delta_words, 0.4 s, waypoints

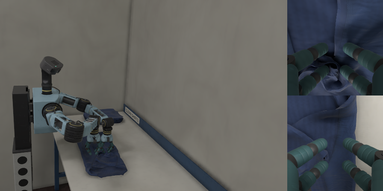R -259 835 1493, 0 100 1, -96 0 -29, 20, tips 18 -18 131, 19 18 131, -19 18 131, -19 -18 131. L -196 916 1669, -1 100 0, 93 1 36, 19, tips 19 18 130, 19 -17 130, -19 -17 130, -19 15 130. Base. Camera 1750, 2 27 96, 100 -9 0

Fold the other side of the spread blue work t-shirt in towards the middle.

R right 0 open 1t500500500i500500500m500500500r500500500 L right 0 tipaway 0 close 1t500497501i500501501m500501501r500499501 B500500500
